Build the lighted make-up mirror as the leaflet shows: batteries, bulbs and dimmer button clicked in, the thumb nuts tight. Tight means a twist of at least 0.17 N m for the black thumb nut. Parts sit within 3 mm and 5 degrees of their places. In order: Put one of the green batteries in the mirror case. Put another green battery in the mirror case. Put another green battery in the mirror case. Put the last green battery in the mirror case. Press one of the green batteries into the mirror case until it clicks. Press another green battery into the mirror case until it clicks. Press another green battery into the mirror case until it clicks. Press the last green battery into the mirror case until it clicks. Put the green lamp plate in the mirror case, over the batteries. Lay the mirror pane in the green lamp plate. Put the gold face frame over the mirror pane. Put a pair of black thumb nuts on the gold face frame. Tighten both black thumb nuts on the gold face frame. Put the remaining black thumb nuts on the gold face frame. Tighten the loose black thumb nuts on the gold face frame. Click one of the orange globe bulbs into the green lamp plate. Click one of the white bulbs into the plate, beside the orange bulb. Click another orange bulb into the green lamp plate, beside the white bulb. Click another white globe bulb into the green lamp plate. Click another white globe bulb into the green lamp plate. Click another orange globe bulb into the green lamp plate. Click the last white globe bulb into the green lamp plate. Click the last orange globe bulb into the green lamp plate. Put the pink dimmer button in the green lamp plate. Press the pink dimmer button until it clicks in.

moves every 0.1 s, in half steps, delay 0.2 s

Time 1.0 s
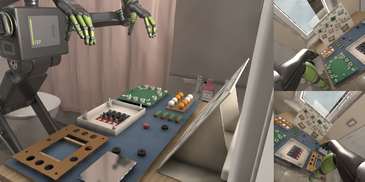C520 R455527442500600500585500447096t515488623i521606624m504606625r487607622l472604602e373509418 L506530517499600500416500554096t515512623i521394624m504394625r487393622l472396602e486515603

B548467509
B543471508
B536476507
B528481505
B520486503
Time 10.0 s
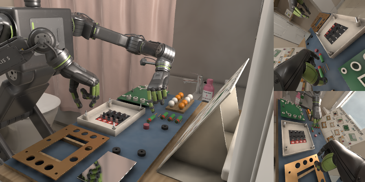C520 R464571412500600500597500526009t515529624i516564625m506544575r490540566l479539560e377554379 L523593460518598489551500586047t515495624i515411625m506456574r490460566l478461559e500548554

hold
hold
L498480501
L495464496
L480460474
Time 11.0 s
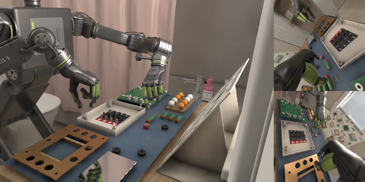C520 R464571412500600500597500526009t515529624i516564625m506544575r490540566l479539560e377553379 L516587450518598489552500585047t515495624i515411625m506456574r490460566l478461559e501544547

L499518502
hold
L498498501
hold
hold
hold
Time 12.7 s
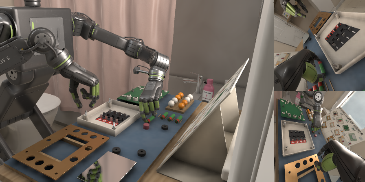C520 R464571412500600500597500526009t515529624i516564625m506544575r490540566l479539560e377553379 L515599447518598489553500585028t515482624i515423625m506456570r490460562l479461556e499551543

L492454500
L471440500m500500497r500499497l500499498
L446436500500498500500e509472513
L421456501i501513498m500500497l500499498e506480514
L404484501500496500500
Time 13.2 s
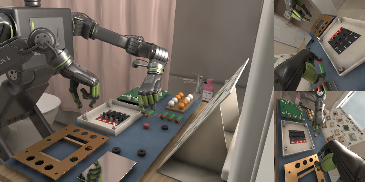C520 R464571412500600500597500526009t515529624i516564625m506544575r490540566l479539560e377553379 L512591447518598489553500585028t515482624i515423625m506456566r490460559l479460553e500547544

L403506498m500499498r500499499
L415518499499498502500
L446530500499498502500
L477534502t501487498r499499499
L495520503
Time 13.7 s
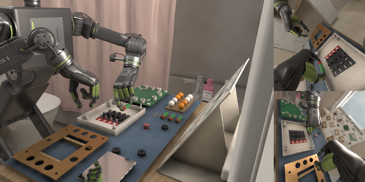C520 R464571412500600500597500526009t515529624i516564625m506544575r490540566l479539560e377553379 L489587447518598490551500586028t515482624i515423625m506455563r490459557l478459552e500547546

L499506502
hold
hold
L499504502
L500512500
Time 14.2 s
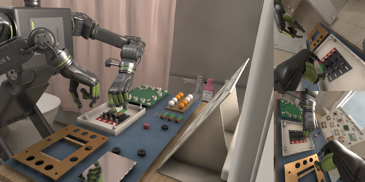C520 R464571412500600500597500526009t515529624i516564625m506544575r490540566l479539560e377553379 L487592447518598490550500587028t515482624i515423625m506455563r490458556l478459551e499550546

L500516500
L500512500
L499506502
hold
hold
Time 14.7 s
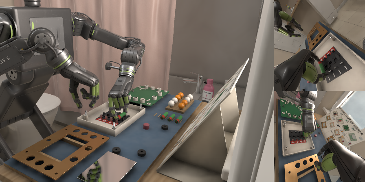C520 R464571412500600500597500526009t515529624i516564625m506544575r490540566l479539560e377553379 L487596446518598490550500587028t515483624i515423625m506455563r490458556l478459551e499551546

L499498502t500489499i501510499r500499500
Lt500496500i500503500
L499496502t500501500i500499500r500501500
L499494502t500503500i500497500r500501500
L499484502t500505500i500495500
L499472502t500513500i500488500m500501505r500500503l500501501
L501460502t500511500i500491500m500502507r500501504l501502506
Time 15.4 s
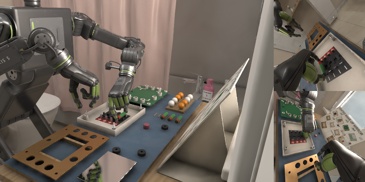C520 R464571412500600500597500526009t515529624i516564625m506544575r490540566l479539560e377553379 L487595446517598490550500586032t515485625i515420626m506455563r490458556l478459551e499551546

L510454503t500507500m500501509r500501507
L542462512m500500506l500501503
L577476521m500499504r500500504l500500502
L596488527l500500502
L603494526t500499500r500500502e503486511
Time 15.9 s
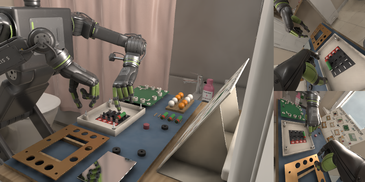C520 R464571412500600500597500526009t515529624i516564625m506544575r490540566l479539560e377553379 L496585448518598490550500586048t515496625i515411626m506457573r490460564l478461557e501546548

L603498526m500500501e503488505
L600500528501498498500l501500501e503492497
L591512525e501498490
L578524519
L546534513
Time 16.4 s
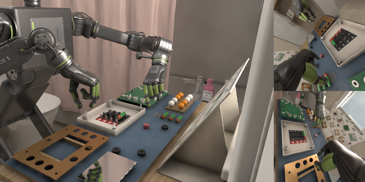C520 R464571412500600500597500526009t515529624i516564625m506544575r490540566l479539560e377553379 L523586455518598490550500587047t515496625i515411626m506456574r490460566l479461559e501543549

L517536507
L503522503
hold
hold
hold
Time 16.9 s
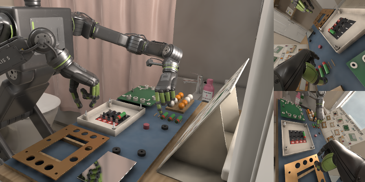C520 R464571412500600500597500526009t515529624i516564625m506544575r490540566l479539560e376553379 L530593456518598490550500587047t515496625i515411626m506456574r490460566l479461559e500546547

L498516501t500490500i500511500
L498530501500502500500
L496530501t500491500i500511500
L498520501t500493500
L498510501t500498500i500503500
Lt500502500i500503500
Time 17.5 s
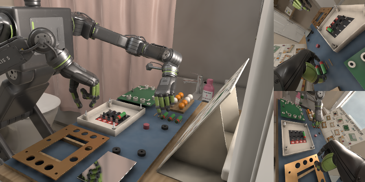C520 R464571412500600500597500526009t515529624i516564625m506544575r490540566l479539560e376553379 L529599456518598490550500586031t515486625i515422626m506456574r490460566l479461559e499549546

Lt501497499i501508499m500500499r500500499l500500499
Lt501491499i501512498m500500497r500500497l500500497
L499494502t501488499i502513498
L499488502t501486498i502514498m500500497r500500497l501500497
L498472501t501485498m500500497r500500497l501499498
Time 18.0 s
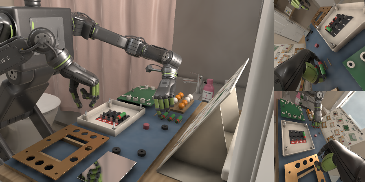C520 R464571412500600500597500526009t515529624i516564625m506544575r490540566l479539560e376553379 L529600456518598490550500586030t515486625i515425625m506456573r490460565l479461558e499549546

L494456500m500500497l501499498
L476440497t501488499i501512498m500500497r500500497l500500498
L452436495t500491499i500510498m500500497l500500498e508474517
L426456490t500492499i500509498m500500497r500499497l500500498e505482520
L406482487t500494499i500507499m500500497l500499498e501494519
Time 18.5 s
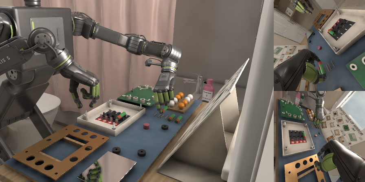C520 R464571412500600500597500526009t515529624i516564625m506544575r490540566l479539560e376553379 L527591456518598490550500586029t515485625i516426626m506456568r490460560l479460554e500546547

L398496486i501506499m500499498l500499499e499504512
L398498486t501490499i501509499r500499500
L400498487t501486498i501512498r500498499
L402500486t501485498i501513497m500500499l500499499
L408508487t501486499i502513498
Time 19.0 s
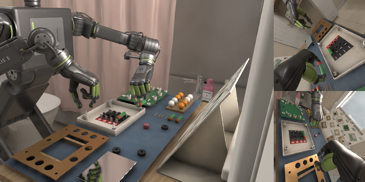C520 R464571412500600500597500526009t515529624i516564625m506544575r490540566l479539560e377553379 L501586452518598490550499586030t515486624i515426625m506455564r490458558l478459552e501545551

L420520488t501489499i502512498r499500499
L452528495i501511498
L480530499t501490499i501510498
L496520501t500491499i501509499
Lt500492499
